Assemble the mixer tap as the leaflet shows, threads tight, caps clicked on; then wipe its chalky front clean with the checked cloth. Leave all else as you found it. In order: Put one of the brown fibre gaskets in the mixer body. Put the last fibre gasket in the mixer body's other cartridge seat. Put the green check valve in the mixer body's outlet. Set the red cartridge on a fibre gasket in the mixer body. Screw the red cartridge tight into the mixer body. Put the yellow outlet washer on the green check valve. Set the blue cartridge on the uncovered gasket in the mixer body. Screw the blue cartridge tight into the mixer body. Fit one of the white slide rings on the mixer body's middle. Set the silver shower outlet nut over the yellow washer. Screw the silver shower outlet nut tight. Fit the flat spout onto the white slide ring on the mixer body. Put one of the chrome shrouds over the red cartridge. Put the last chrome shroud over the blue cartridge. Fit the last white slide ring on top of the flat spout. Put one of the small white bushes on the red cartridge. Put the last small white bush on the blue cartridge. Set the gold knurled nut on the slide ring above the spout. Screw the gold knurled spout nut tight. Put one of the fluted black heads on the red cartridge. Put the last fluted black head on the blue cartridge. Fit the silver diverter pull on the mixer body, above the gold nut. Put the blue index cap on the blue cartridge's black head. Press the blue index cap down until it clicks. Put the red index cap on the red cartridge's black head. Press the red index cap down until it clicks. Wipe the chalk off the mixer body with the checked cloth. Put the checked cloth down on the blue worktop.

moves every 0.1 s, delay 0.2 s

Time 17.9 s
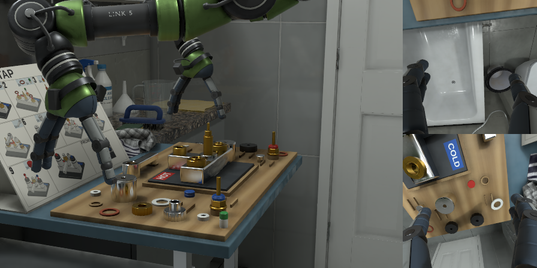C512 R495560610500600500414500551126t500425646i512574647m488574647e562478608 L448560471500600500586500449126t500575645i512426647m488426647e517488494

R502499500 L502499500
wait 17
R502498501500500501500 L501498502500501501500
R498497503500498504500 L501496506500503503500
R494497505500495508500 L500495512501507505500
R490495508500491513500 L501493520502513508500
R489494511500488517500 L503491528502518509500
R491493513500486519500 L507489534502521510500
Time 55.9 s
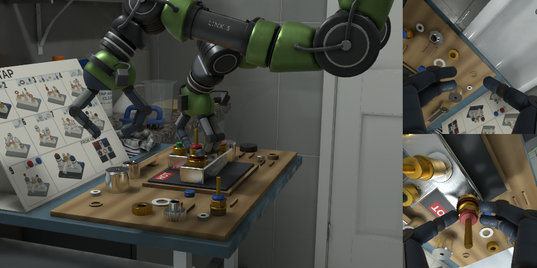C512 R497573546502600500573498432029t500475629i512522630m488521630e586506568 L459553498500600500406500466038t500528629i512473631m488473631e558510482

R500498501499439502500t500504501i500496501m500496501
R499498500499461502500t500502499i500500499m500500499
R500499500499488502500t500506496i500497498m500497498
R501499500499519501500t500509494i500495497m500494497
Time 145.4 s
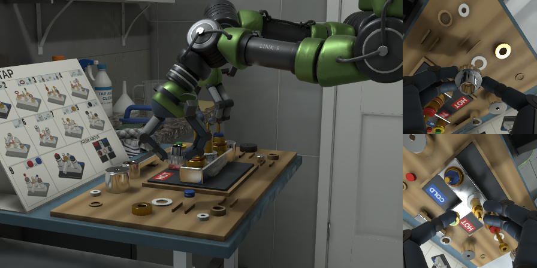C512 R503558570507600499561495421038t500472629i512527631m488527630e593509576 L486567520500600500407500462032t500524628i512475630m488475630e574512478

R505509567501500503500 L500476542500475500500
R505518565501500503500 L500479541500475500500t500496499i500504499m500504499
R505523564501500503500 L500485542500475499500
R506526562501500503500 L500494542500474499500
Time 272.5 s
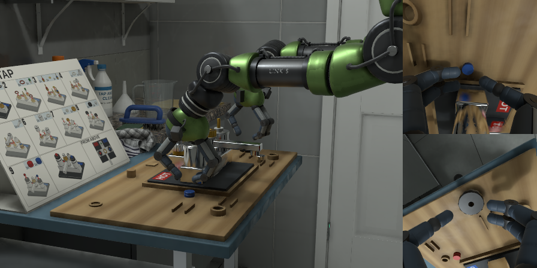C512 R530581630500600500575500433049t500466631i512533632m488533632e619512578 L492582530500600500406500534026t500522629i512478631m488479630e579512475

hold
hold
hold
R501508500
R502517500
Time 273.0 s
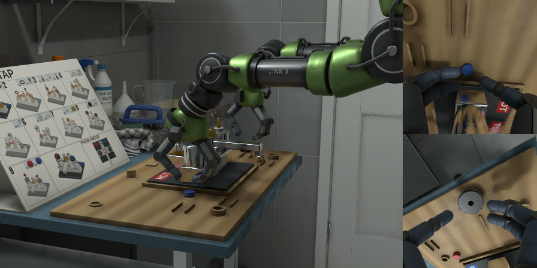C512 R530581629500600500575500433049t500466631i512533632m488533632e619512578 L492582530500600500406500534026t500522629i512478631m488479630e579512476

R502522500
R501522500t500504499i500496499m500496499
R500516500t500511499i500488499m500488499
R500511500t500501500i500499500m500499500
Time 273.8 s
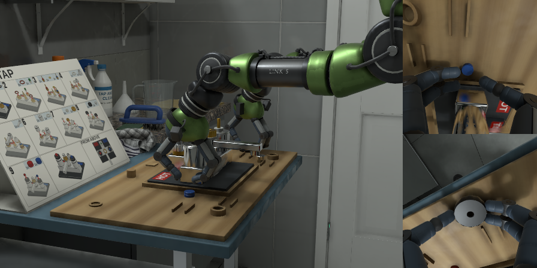C512 R530589629500600500575500433041t500471630i512529631m488529631e617512579 L492582529500600500406500534026t500522629i512478631m488479630e579512476

R501491499
R500482497
R497470490i500494499m500496499
R493462481500501500500
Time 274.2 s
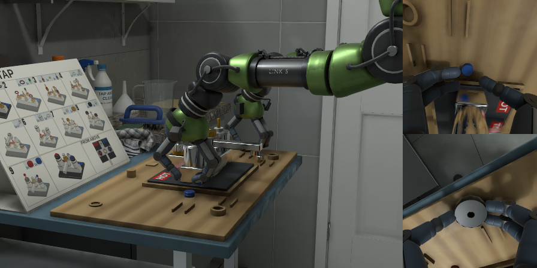C512 R530589629500600500575500433039t500472629i512529630m488528630e617512579 L492582529500600500406500534026t500522629i512478631m488479630e579512475

R487460468500502500500
R482462457500503500500
R478464450500503500500
R477465447499503500500
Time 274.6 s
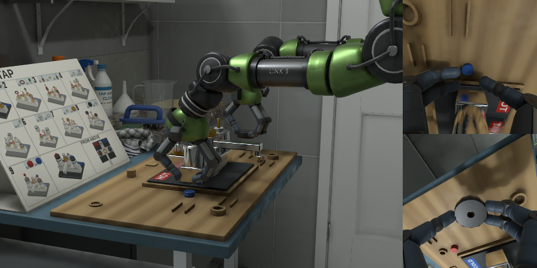C512 R527577623500600500574500433039t500472629i512529631m488528630e619512578 L492582529500600500406500534026t500522629i512478631m488479630e579512475

R476465446499503500500
R476466446499503500500
R476467446499504500500
R477469447
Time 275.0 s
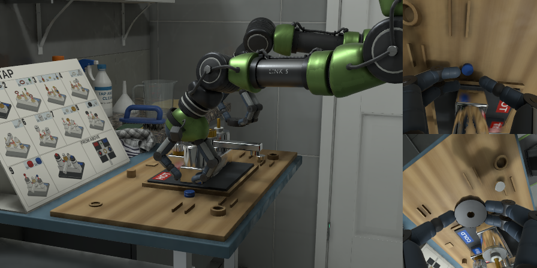C512 R519566606500600500571500430039t500472629i512529631m488528630e618512580 L492582529500600500406500534026t500522629i512478631m488479630e579512475

R479474450500503500500
R481481456500503500500
R485488465
R490492474
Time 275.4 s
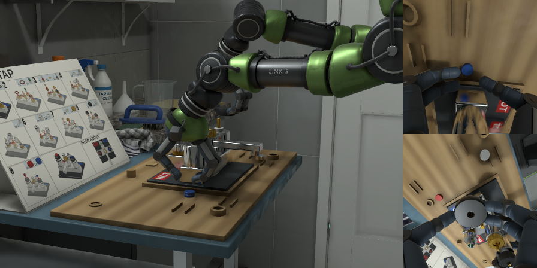C512 R512557590500600501569501427039t500472629i512529631m488528630e611512581 L492582529500600500406500534026t500522629i512478631m488479630e579512475

R495496485
hold
hold
R501499499499500500500
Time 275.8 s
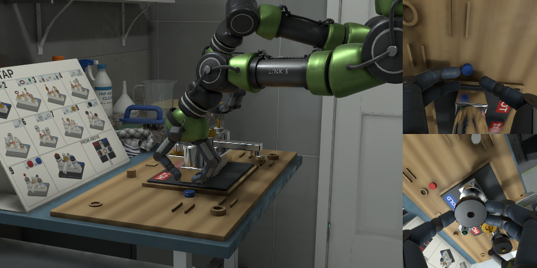C512 R508555582500600501568501426039t500472629i512529631m488528630e605511580 L492582529500600500406500534026t500522629i512478631m488479630e579512475

hold
hold
hold
R501504499501500498500
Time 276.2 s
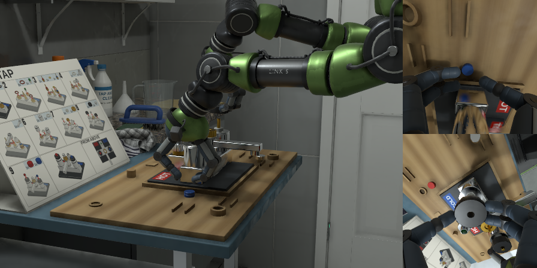C512 R508554581500600500568500426039t500472629i512529631m488528630e605511580 L492582529500600500406500534026t500522629i512478631m488479630e579512475

R501507499501500497500
R501510499501500497500
R501509499
R501508499
R501507500
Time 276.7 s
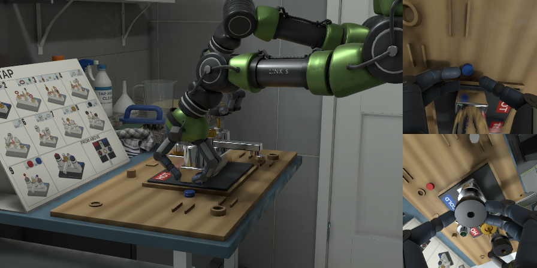C512 R508556581502600501568499426039t500472629i512529631m488528630e604511579 L492582529500600500406500534026t500522629i512478631m488479630e579512475

hold
hold
hold
hold
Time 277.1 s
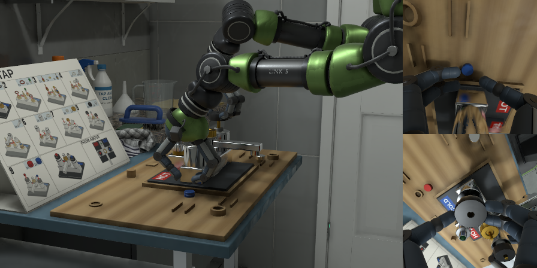C512 R508559581503600501568499426039t500472629i512529631m488528630e604511579 L492582529500600500406500534026t500522629i512478631m488479630e579512475

R501505500t500504499i500494497
R501510500
R501513500
R501512500t500504499i500496499m500497499
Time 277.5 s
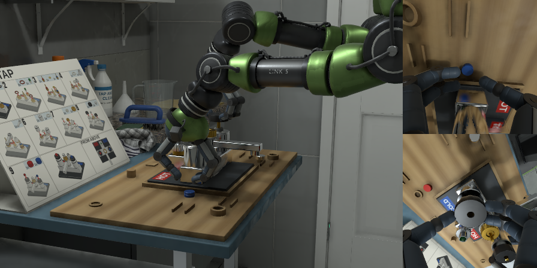C512 R508560581503600501568499426039t500471629i512528630m488527630e604511579 L492582529500600500406500534026t500522629i512478631m488479630e579512475

R501508500500501500500t500501500i500499500m500499500
Rt500499500i500501500m500501500
R501501500500501500500t500498500i500502500m500502500
R501498500t500497500i500503501m500504500
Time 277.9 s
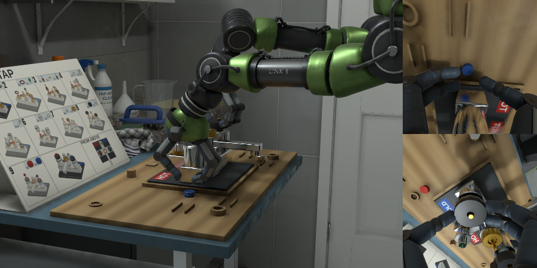C512 R508564581503600501567498426040t500471629i512529630m488528631e604511579 L492582529500600500406500534026t500522629i512478631m488479630e579512475

R501490500t500497501i500503502m500504501
R502481500500501500500t500504500i500496500m500495500
R509477505500506500500i500496499m500495500
R518479510501512501500t500506500m500494500
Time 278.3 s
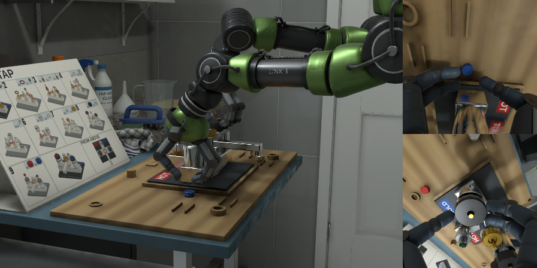C512 R508562581503600501567498426047t500468630i512532632m488531631e604511579 L492582529500600500406500534026t500522629i512478631m488479630e579512475

R527491517501517501500t500505500i500495500m500495500
R533505520500521501500t500501500i500499500m500499500
R536521523500523501500t500503498i500497499m500497499
R537533523500524501500t500501500i500499500m500499500
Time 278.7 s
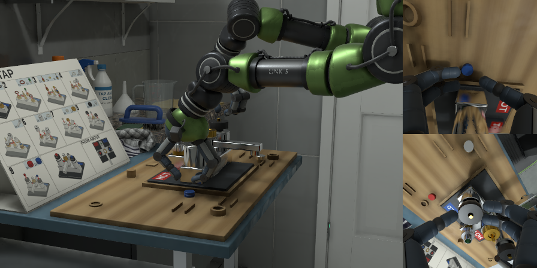C512 R513557585502600501557499418034t500475630i512526631m488524631e607511580 L492582529500600500406500534026t500522629i512478631m488479630e579512475

R537540523500524501500t500503499i500498499m500497499
R536543523500524501500t500505498i500497499m500497498
R533540521500522501500t500500501i500498500m500501500
R529536518501519501500t500498501i500499501m500501501
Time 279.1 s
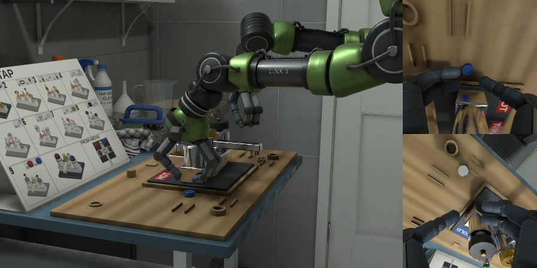C512 R525567592501600500533499406030t500477629i512525630m488522630e615512581 L492582529500600500406500534026t500522629i512478631m488479630e579512475

R522527514501514501500
R517519509500510500500
R510511505500506500500
hold
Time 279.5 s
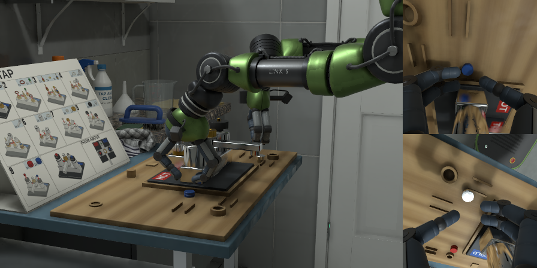C512 R533578598500600500513500401030t500476629i512523631m488523631e621511581 L492582529500600500406500534026t500522629i512478631m488479630e579512475

hold
hold
hold
R503508501
R504517502
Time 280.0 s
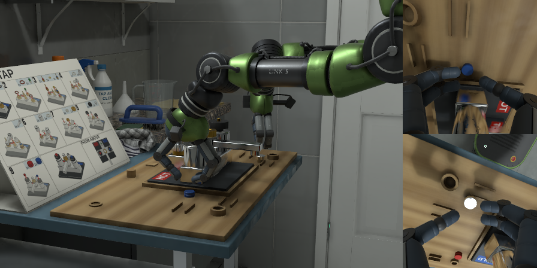C512 R535581599500600500510500400030t500476629i512523631m488523631e622511581 L492582529500600500406500534026t500522629i512478631m488479630e579512475

R504523502
R503523501t500504500i500496500m500496500
R502517500t500512500i500488500m500488500
R501511499t500507500i500494500m500494500
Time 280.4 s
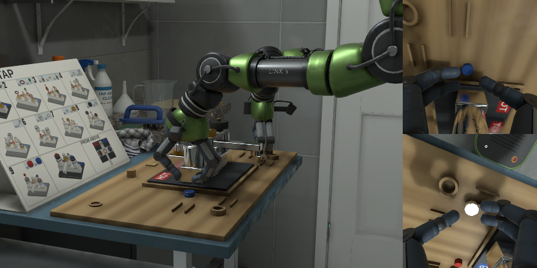C512 R536586599500600500510500400030t500476629i512523631m488523631e622511581 L492582529500600500406500534026t500522629i512478631m488479630e579512475

Rt500503499i500498499m500497499
Rt500503497i500498498m500497497
Rt500505497m500496498
R501499500
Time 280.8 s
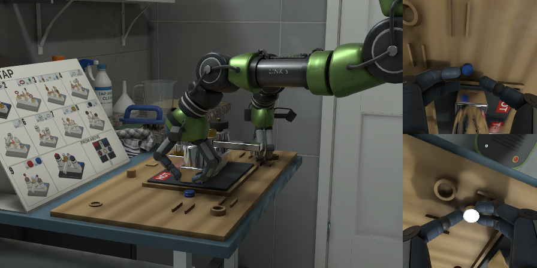C512 R536589599500600500510500400017t500482629i512516630m488517631e621511581 L492582529500600500406500534026t500522629i512478631m488479630e579512475

R501492500
R500482499i500497500m500496499
R496468495500499501500
R492458490500496500500m500495498
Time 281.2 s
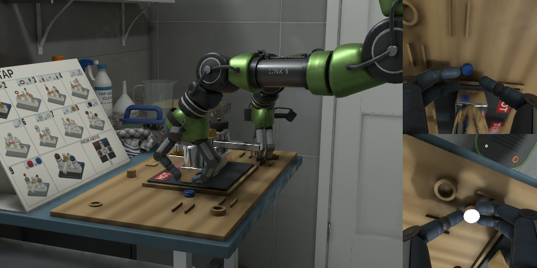C512 R536588599500600500510500400016t500484628i512516630m488517630e621511581 L492582529500600500406500534026t500522629i512478631m488479630e579512475

R483452482500492500500
R476451474500487500500
R469452468500484500500
R466453464500483500500
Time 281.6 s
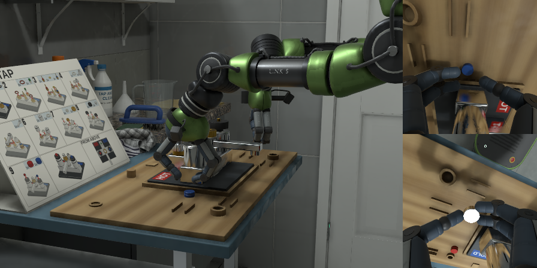C512 R533575596500600500515500401016t500484628i512516630m488516631e622511581 L492582529500600500406500534026t500522629i512478631m488479630e579512475

R464456462500482500500
R463459461500482500500
R460470458500480500500
R458481456499479500500
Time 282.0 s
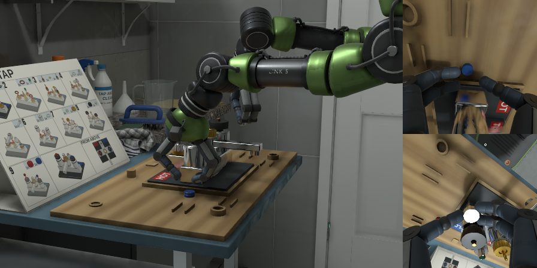C512 R521561585500600501533501406016t500484628i512516630m488516631e614512581 L492582529500600500406500534026t500522629i512478631m488479630e579512475

R460490457499479500500
R464494462499482500500
R472495470500486500500
R480497479500490500500
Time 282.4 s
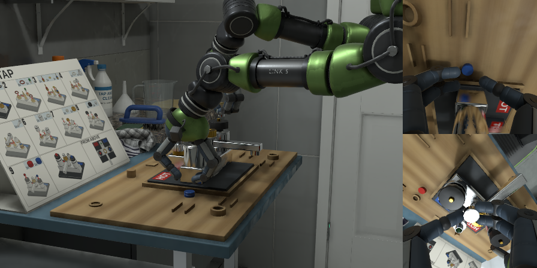C512 R508555571500600500554500416016t500484628i512516630m488516631e602511578 L492582529500600500406500534026t500522629i512478631m488479630e579512475

R489498488500494501500
R496499494
hold
hold
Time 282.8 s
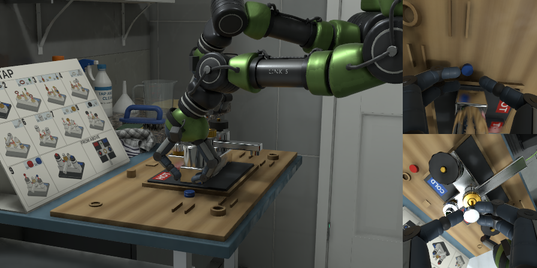C512 R502554564500600501563500422016t500484628i512516630m488516631e595510575 L492582529500600500406500534026t500522629i512478631m488479630e579512475

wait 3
R501499501
hold
hold
R502504501498500499500
R503507501497500499500
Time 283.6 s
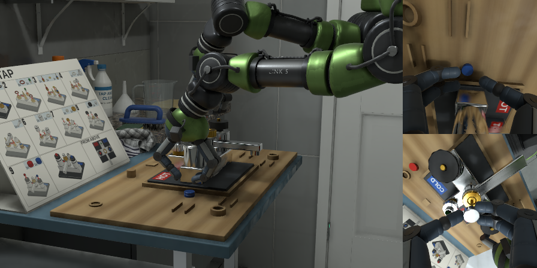C512 R501554564500600500563500422016t500484628i512516630m488516631e595510575 L492582529500600500406500534026t500522629i512478631m488479630e579512475

R503509501
R502509500
R502508500
R502507500
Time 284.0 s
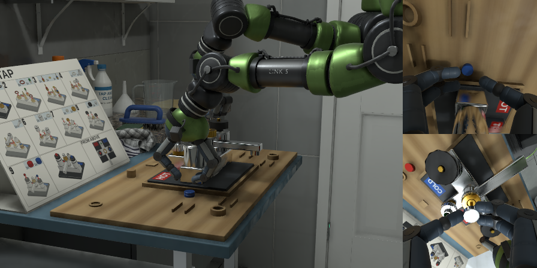C512 R502556564501600498563498422016t500484628i512516630m488516631e595510575 L492582529500600500406500534026t500522629i512478631m488479630e579512475

hold
hold
hold
R502501499
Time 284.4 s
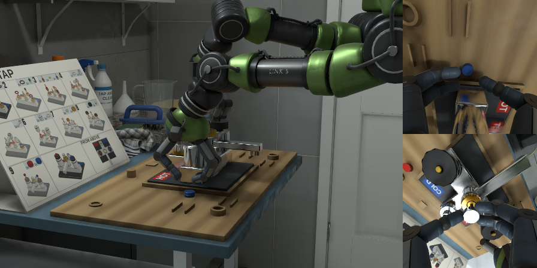C512 R502558564501600498563498422015t500484628i512515630m488516630e595510575 L492582529500600500406500534026t500522629i512478631m488479630e579512475

hold
R502500499
hold
hold
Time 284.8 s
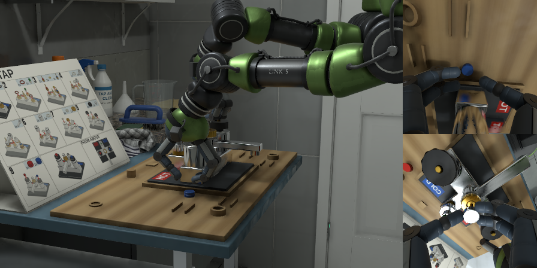C512 R502558564501600498563498422015t500483628i512515630m488516630e595510575 L492582529500600500406500534026t500522629i512478631m488479630e579512475

R500499499
R501499499t500504499i500497498
hold
R502499499
R503499500
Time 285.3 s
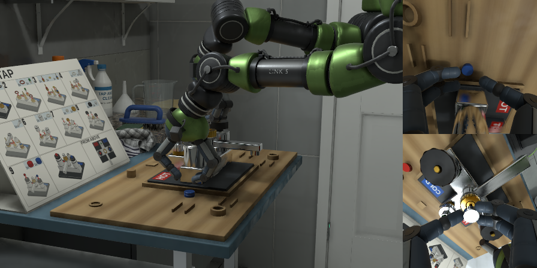C512 R502558564501600498563498422016t500483629i512515630m488516630e595510575 L492582529500600500406500534026t500522629i512478631m488479630e579512475

Rt500502499i500499499m500497499
R502499501
hold
R501500501
